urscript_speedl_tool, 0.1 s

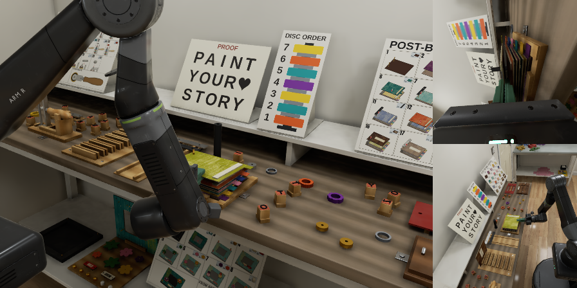R -30 406 828, 32 6 94, -2 100 -6, 1. Base. Camera 462, 1 37 93, 100 -2 0

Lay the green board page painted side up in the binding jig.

speedl(in_tool([0.000, 0.000, 0.000, 0.00, 0.00, 0.00]), a=5)
rq_move(218)
set_base([0.000, 0.000, 0.00])
